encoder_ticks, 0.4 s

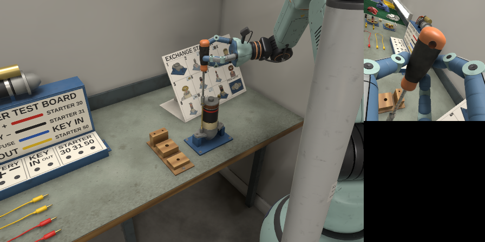R joints 34 33 107 85 95 -51, 505 -50 373, 45 89 -4, 89 -45 -9, 31, tips 0 -30 147, 18 10 144, -17 11 144. Torso joints 305. Base. Camera -173 501 744, 67 -45 -59, -56 -83 -1
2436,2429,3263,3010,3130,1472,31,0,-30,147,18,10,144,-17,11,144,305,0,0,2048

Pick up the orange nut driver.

2436,2433,3260,3011,3129,1472,16,0,-2,133,14,-5,139,-7,-9,135,305,0,0,2048
